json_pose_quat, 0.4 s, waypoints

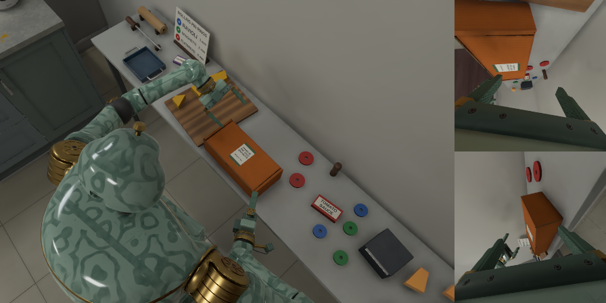R 346 -142 115, 89 37 -26, -24 -10 -97, 110. L 570 117 189, 6 -77 -64, 91 -21 35, 110. Base. Camera -5 -308 1227, 37 29 -88, 60 -80 -1
{"right": {"position": [0.346, -0.142, 0.115], "rotation": [0.506, -0.662, 0.440, -0.336], "gripper": 0.110}, "left": {"position": [0.570, 0.117, 0.189], "rotation": [0.371, 0.750, 0.507, -0.208], "gripper": 0.110}, "base": [0.000, 0.000, 0.000]}

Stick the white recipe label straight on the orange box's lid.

{"done": true}
